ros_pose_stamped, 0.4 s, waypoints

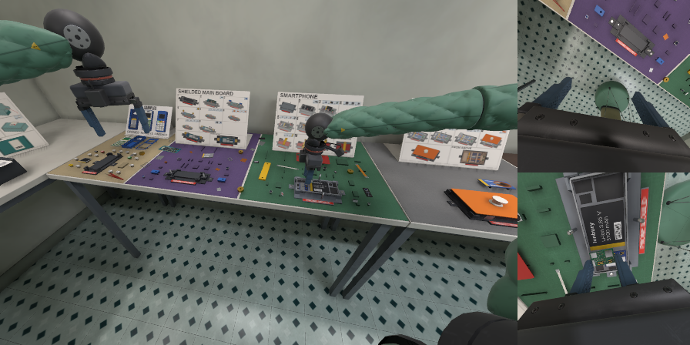R 631 -296 53, 0 1 -100, -96 27 0, 39. L 669 285 279, 0 0 -100, 0 -100 0, 110. Base. Camera 146 -15 487, 78 -14 -62, -17 -98 0
right_pose: {position: {x: 0.6310, y: -0.2955, z: 0.0529}, orientation: {x: -0.604, y: 0.797, z: 0.002, w: 0.003}}
right_gripper: {position: 0.0394}
left_pose: {position: {x: 0.6690, y: 0.2847, z: 0.2787}, orientation: {x: -1.000, y: 0.000, z: 0.001, w: 0.000}}
left_gripper: {position: 0.1100}
base: {forward: 0.0000, left: 0.0000, turn_left: 0.000}

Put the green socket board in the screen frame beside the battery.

right_pose: {position: {x: 0.5819, y: -0.3695, z: 0.0463}, orientation: {x: -0.576, y: 0.817, z: 0.002, w: -0.001}}
right_gripper: {position: 0.0375}
left_pose: {position: {x: 0.6690, y: 0.2830, z: 0.2792}, orientation: {x: -1.000, y: 0.000, z: 0.001, w: 0.001}}
